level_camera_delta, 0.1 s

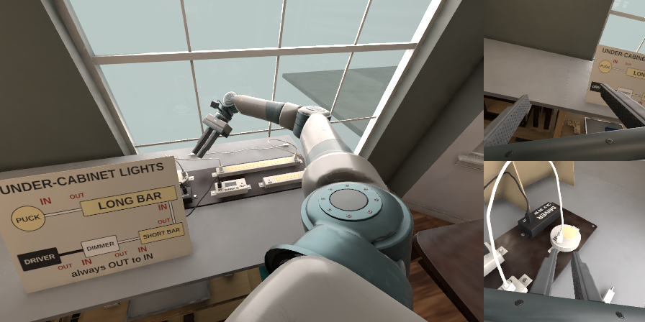R -182 473 597, -57 62 -55, -69 1 72, 26. L -614 294 -186, -23 35 91, 88 -32 35, 128. Base. Head -50 41. Camera 569, 0 65 76, 100 0 0

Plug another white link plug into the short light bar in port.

R549479562522507468500 L500500500 B500500500
